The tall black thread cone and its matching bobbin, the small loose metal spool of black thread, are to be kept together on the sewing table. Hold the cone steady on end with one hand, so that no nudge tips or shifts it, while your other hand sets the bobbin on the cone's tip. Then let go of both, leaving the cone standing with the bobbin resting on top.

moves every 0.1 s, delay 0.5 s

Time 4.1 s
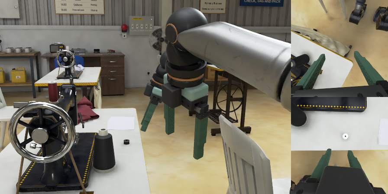C513 R498576473464593501499499600045e584514503 L520554386505595532553524419080e559517313

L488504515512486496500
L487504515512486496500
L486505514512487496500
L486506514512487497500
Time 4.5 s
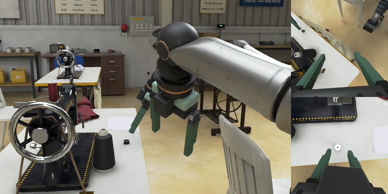C513 R487580480452588503506500600045e582516504 L514555394501586551572534439080e558522311

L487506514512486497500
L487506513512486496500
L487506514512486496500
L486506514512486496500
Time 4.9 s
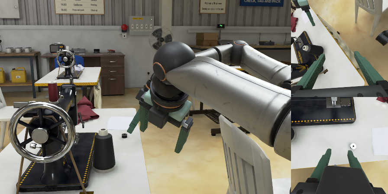C513 R486580480450587503507500600045e582517504 L509556399495577563583538459080e558528309

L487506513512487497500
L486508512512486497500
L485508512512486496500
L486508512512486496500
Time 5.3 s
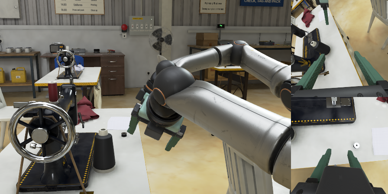C513 R487580480450587503507500600045e582517504 L503558405486566574591538484080e557534307

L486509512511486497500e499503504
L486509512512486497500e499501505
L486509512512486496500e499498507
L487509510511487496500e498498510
